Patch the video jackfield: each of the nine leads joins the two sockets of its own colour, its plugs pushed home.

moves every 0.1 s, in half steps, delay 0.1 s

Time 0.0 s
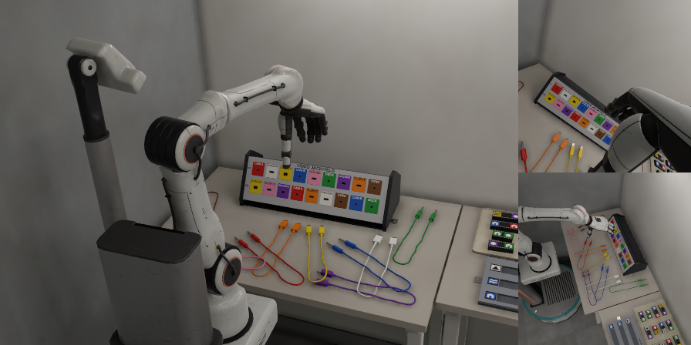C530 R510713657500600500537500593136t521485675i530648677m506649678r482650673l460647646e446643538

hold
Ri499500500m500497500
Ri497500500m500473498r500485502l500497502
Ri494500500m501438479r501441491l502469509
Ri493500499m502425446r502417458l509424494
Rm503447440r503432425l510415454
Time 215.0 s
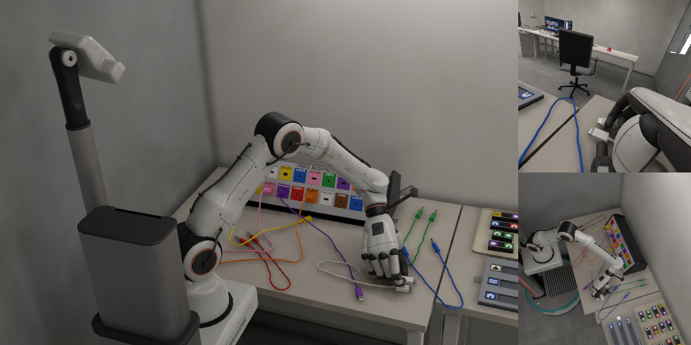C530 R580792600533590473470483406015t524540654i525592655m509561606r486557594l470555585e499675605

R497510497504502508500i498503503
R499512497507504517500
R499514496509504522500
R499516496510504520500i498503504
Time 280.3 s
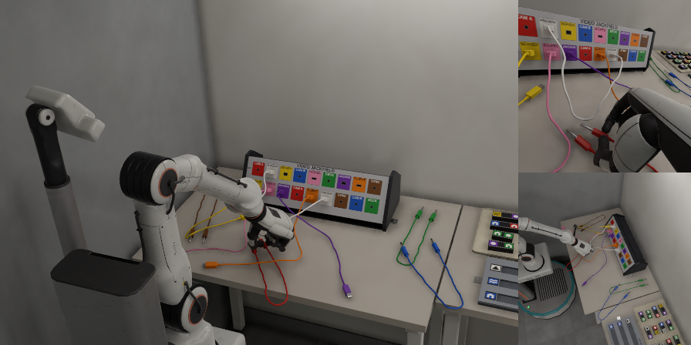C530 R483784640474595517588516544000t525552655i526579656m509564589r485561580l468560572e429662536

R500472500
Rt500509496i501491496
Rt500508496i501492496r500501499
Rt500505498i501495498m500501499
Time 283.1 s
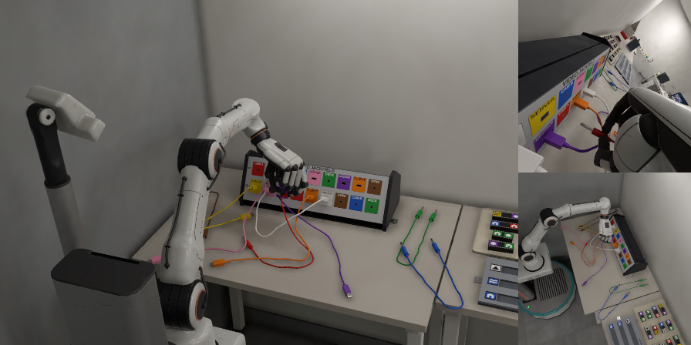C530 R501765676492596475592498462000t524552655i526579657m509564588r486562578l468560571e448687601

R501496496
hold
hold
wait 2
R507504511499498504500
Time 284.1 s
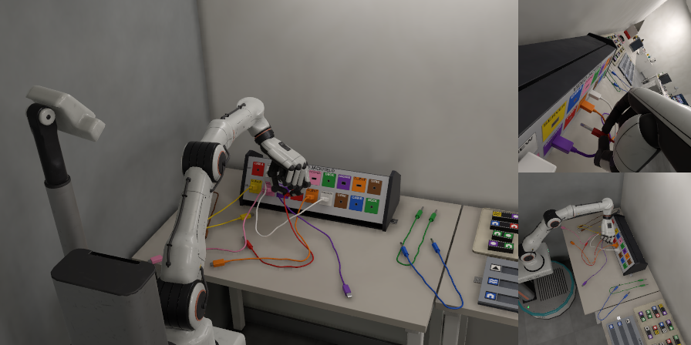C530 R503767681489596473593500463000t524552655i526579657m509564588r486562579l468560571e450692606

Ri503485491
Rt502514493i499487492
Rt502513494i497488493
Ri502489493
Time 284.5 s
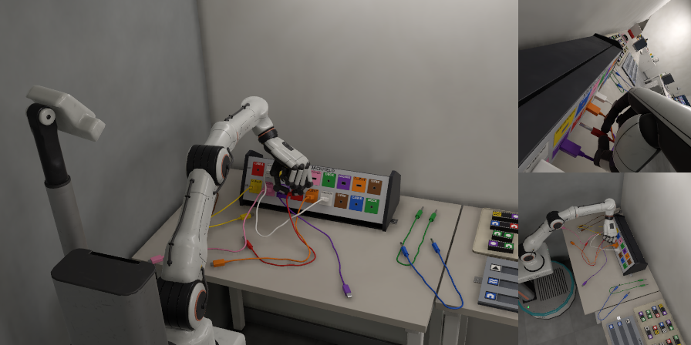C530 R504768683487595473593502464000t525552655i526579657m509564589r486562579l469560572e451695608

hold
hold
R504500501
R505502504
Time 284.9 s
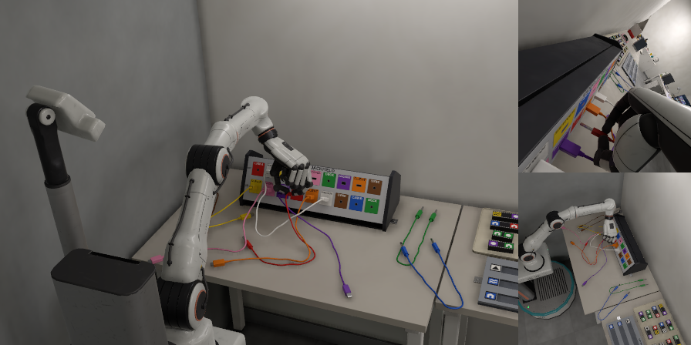C530 R504768683487595473593502464000t525552655i526579657m509564589r486562579l469560572e452696609

R506504506
R506504508501502498500
R504506508
R502502505500500500500
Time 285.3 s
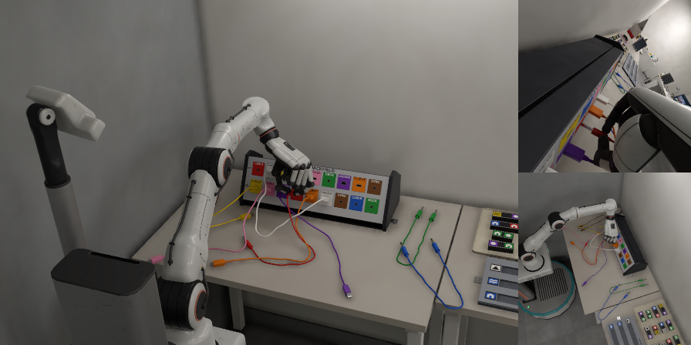C530 R505770685488596473593502463000t525552655i526579657m509564589r486562579l469560572e452699611

R502500501
hold
hold
hold
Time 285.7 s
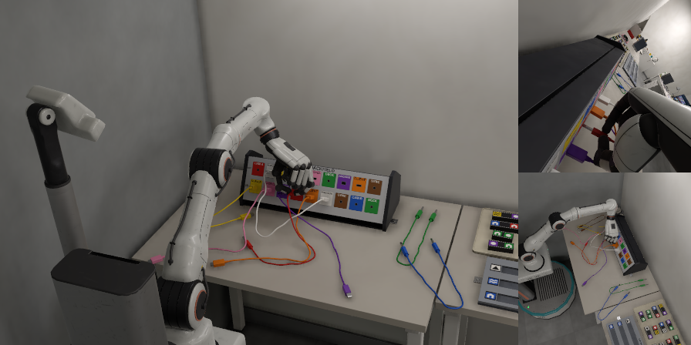C530 R506770686487595473593502463000t525552655i526579657m509564589r486562579l469560572e452699611

hold
R502500501
R503502503
R504504506
R504504506
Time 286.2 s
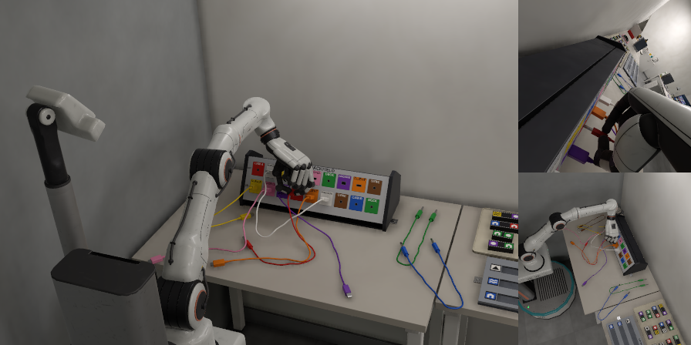C530 R506771686487595473593502463000t525552655i526579657m509564589r486562579l469560572e453700612

R504504506t503514493i503487493
R504504506t504517491i503484491
Rt505520489i504482489
Rt505522487i504480487
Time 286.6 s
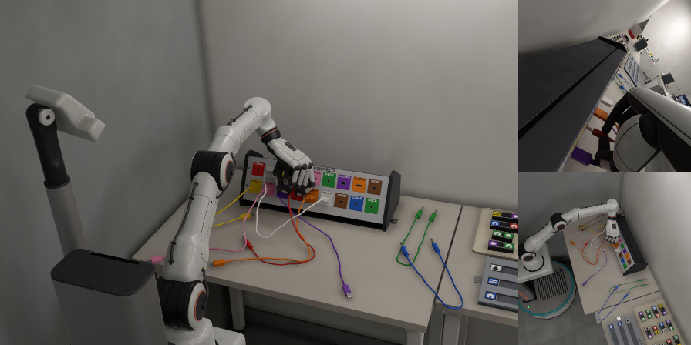C530 R507771688487596473593502463000t523552655i526579657m509564589r486562579l469560572e453702613

Rt506525486i505477485
Rt506527484i505475483
Rt504521489i503480488
R500498500t501507497i501493497
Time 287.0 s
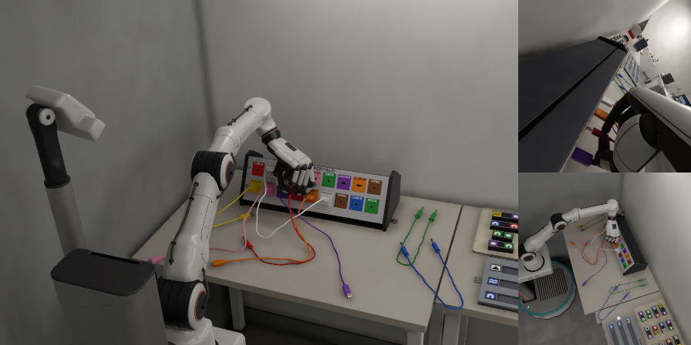C530 R507772688487596473593502463000t524552655i527579657m509564589r486562579l469560572e453702613

Rt500499500i499500500l500500501
Rt500498500i499501500l500500501
Rt500498500i500502500l501500500
Rt500497500i500503500l501500500
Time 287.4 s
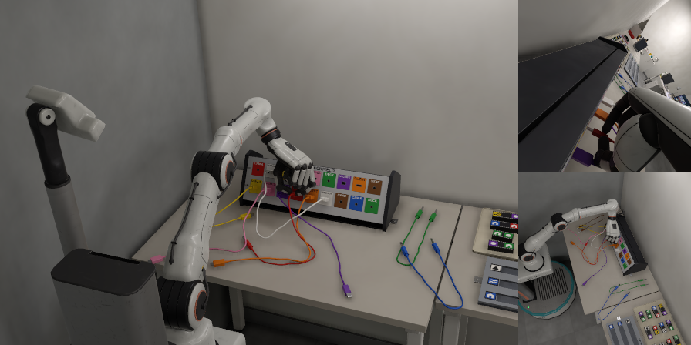C530 R507772688487596473593502463000t524551655i526580657m509564589r486562579l468560573e453703614

Rt500495500i499506500m500499503r500499502l501499501
Rt501494499i499507499m500499508l500500504
Rm500499508r500497508l500498505
Rt500498500m500500509r500498505l501497508
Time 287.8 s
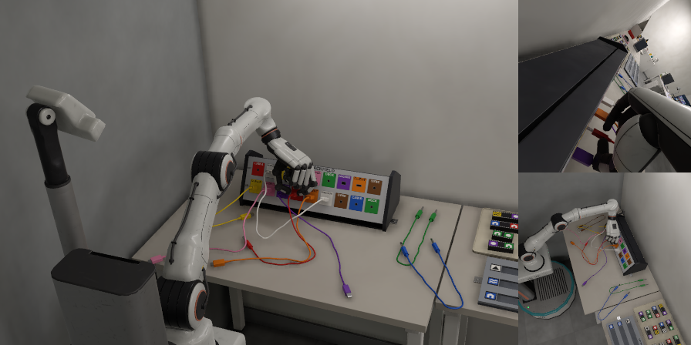C530 R507772688487595473593502463009t524545655i525587657m509563594r486561581l468559575e453703614

Rm500499508r500498509
Rm500499507r500499507l501500504
Rm500500503r500499506l501500502
Rm500500502l501500502
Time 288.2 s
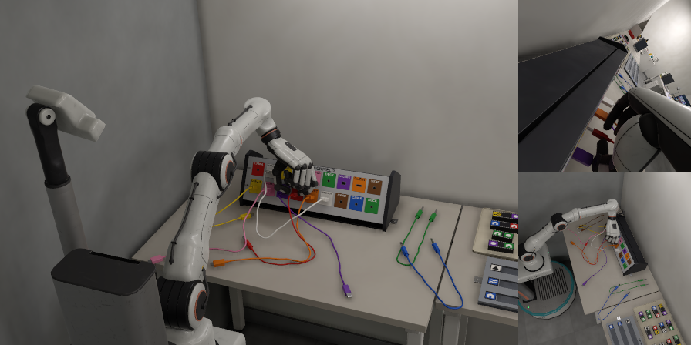C530 R507772688487595473593502463010t524544655i525589656m509562604r486558592l469557582e453703614

R499498497
Rl501499501
hold
R499496496
R497496490503500499500l500500501
R495494485509504499500
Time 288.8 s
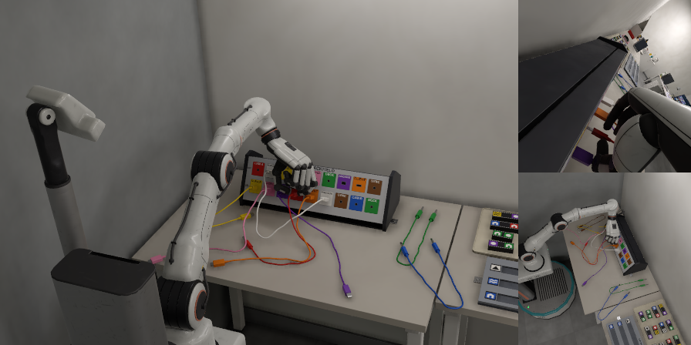C530 R506771688488596473593502463010t524544655i525589656m509562605r486557594l470555584e453701612

R492494480516506497500
R495494479521508495500
R492496480523508495500
R493496485520506497500
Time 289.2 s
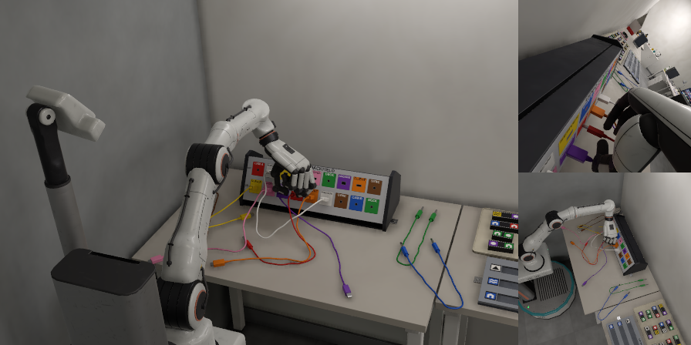C530 R505771685489598484592504460010t524544655i525589656m509562605r486557594l470555585e451692606

R495496490514506496500i499500500
R498498493507504498500
hold
hold
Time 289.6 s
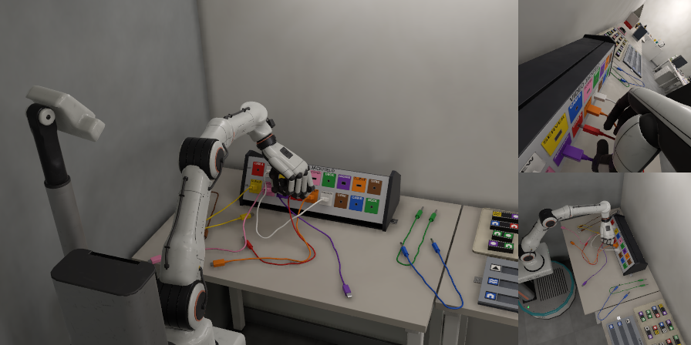C530 R504771684491599495590506457010t524544655i525589656m509562605r486557594l470555585e449685599

R501498498t500503500i500498501
R501500498t500505500i500495501
R503500499502500501500t500505500
R503500499i501494499
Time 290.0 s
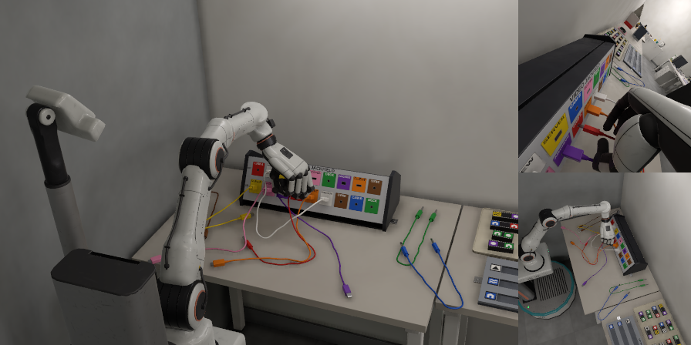C530 R504771684490599495590507457005t524548655i525586658m509562605r486557594l470555585e450685599

R501500498t500503500i501494499
Ri501494500
Rt500503500i500495500
Rt500504500i500495500
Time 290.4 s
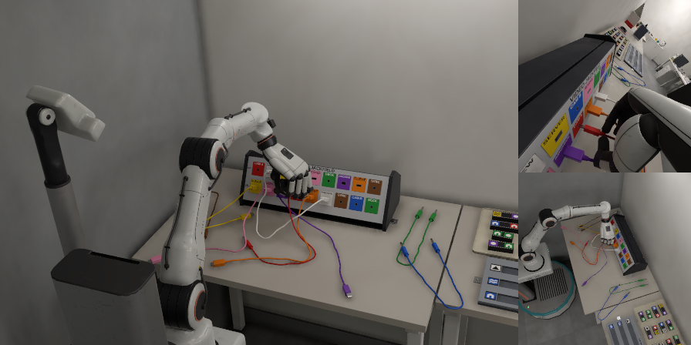C530 R505771684490599496590507457000t524551655i526578657m509562605r486557594l470555585e450685599

R502498501t500504499i500494499
R501500503t500500499i500499499
R502502505t502510495i502490494m499500498r500500498l501500498
R503504510t503521489i504481487m500499495r500500496l501500496
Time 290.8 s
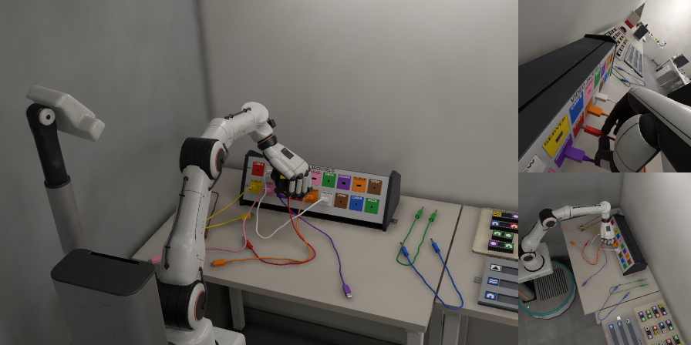C530 R505771684490599496590507457000t523552655i526577657m509562605r486557594l470555585e450685599

R504506514t505528484i506474482r500500496
R504508518m500500495r500500496l501501496
R504510525t506525486m500500495r500500496l501501496
R505514529r500501496
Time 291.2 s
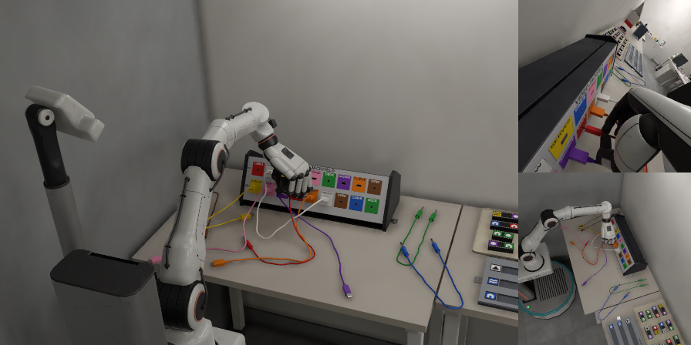C530 R505772686490599496589507456000t522556653i526576657m509561599r486557588l470556580e450687601

R503514527m500500496r500501496l500501497
R502510524m500500496r500501496l500501497
R503510522499496502500
R503508520m500501496r499501497l500501497
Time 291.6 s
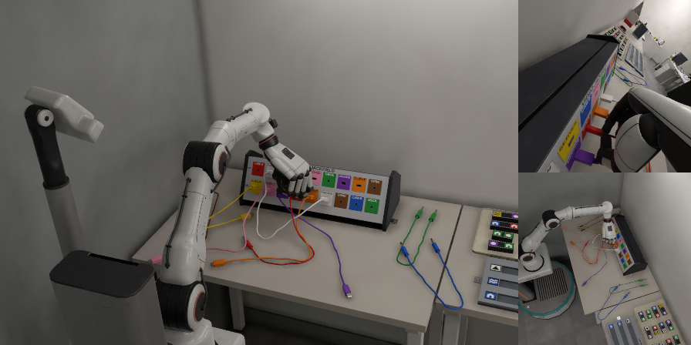C530 R506773688490599496589507455000t522557653i526577657m509561594r486558583l470558575e451690604

R504506514
R504502508m500501497r499502498l500501498
R502500505m500502498r500502498l500501499
R501500503
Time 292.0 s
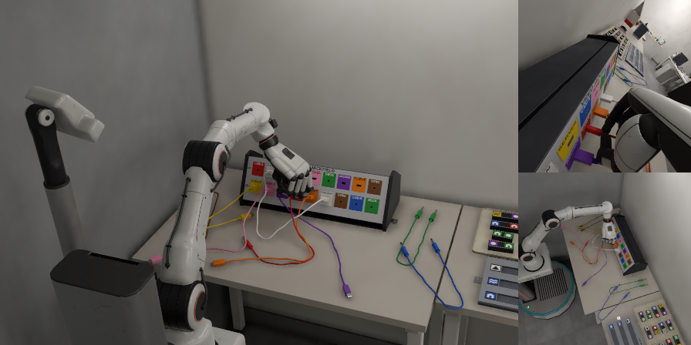C530 R506773688490599496589507455000t522557653i526577657m510563590r486559581l469559573e451689603

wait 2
R501498503i506474482r499501499
R500496500t505515491i504482488m500500503r500500502l501499502
R499494497t503499499i501500496m500497509r500499505l502497505
R498488495t502487503i499513499m499498514r500497511l501497509
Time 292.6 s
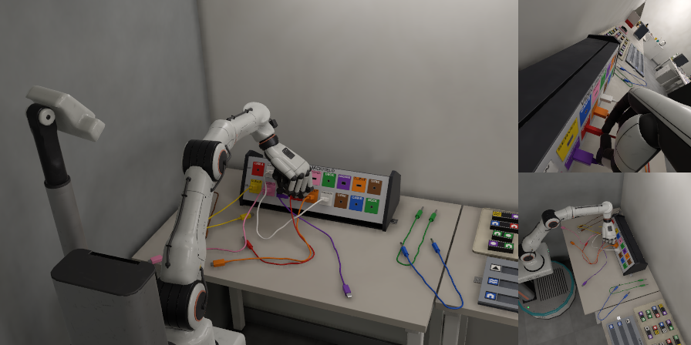C530 R506773687490599496590507456000t523556653i526577657m510564591r486560581l469559574e451688602

R496470492t501485503i498515500r500498507l500498506
R497450490t500487501i498513501m500500507
R496430492t500496500i499504501m500500503r500500503l500500502
R498416493t500500499m500500502l501500502
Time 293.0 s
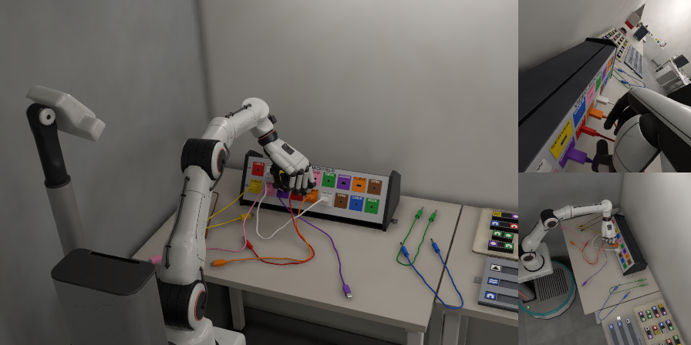C530 R505767686490599496590507457013t524542655i525591656m509562603r486558589l469556581e450686600

R499424496i500499500r500500503l501500502
R501440498i500499500r500500502l501500502
R501470498
R501490498
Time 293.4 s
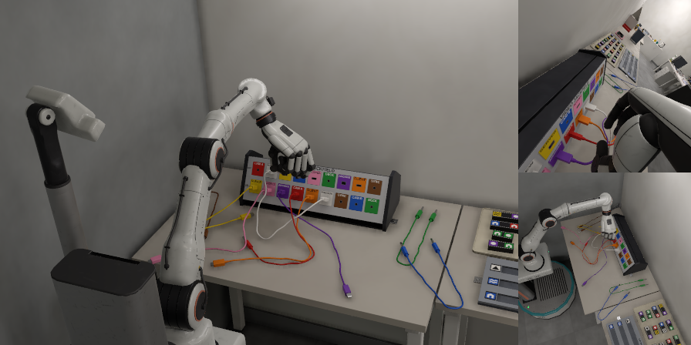C530 R505750686490599496590507457013t524542654i525592657m509562605r486558593l470556584e450685599

hold
hold
B501499500
B507492500
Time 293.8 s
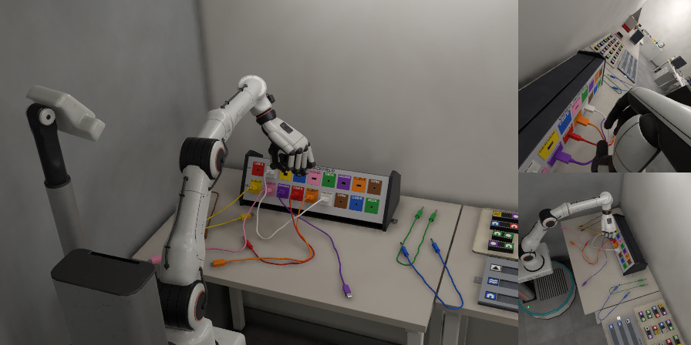C530 R505750686490599495590507457013t524542654i525592657m509562605r486558593l470556584e450685599

B516481500
B524470500
B526467500
B523471500
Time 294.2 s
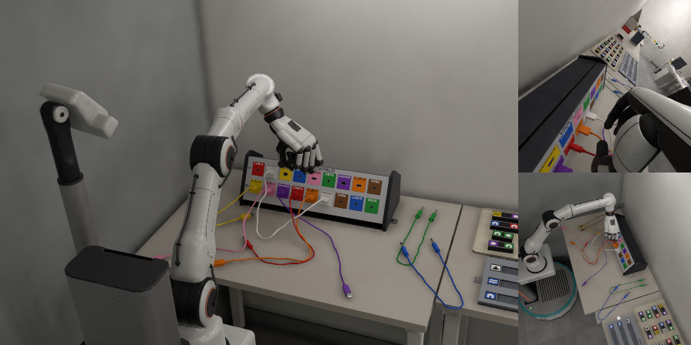C530 R514750688490599495590507457013t524542654i525592657m509562605r486558593l470556584e459685602

B513484499
hold
hold
hold
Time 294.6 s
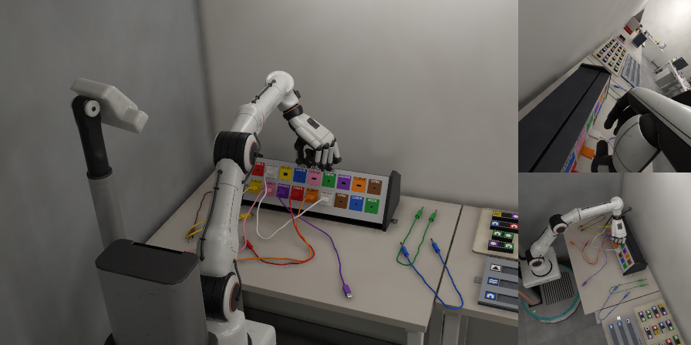C530 R525751691489599495590508457013t524542654i525592657m509562605r486558593l470556584e469685605

hold
hold
hold
hold
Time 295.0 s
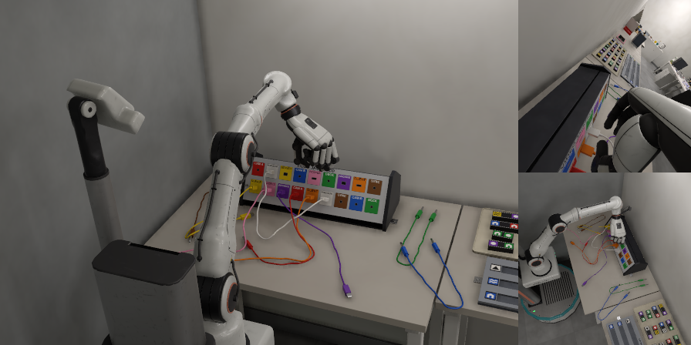C530 R524750691490599495590507457013t524542654i525592657m509562605r486558593l470556584e469685605

R486494497503506497500
R468490495508514494500
R439484491514526490500
R415482489518536485500
